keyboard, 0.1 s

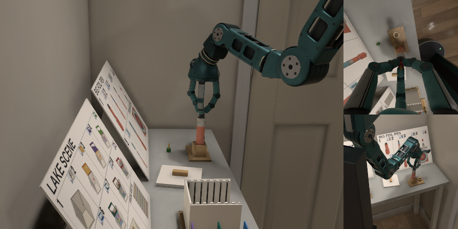R 105 347 1132, 0 100 0, 73 0 -68, 9, tips 0 -12 152, 12 7 152, -11 6 152. Base. Camera 511, 1 31 95, 100 -3 0

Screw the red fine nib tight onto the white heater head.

> x9 thumb 0 -3 2 index 3 2 2 middle -3 2 2
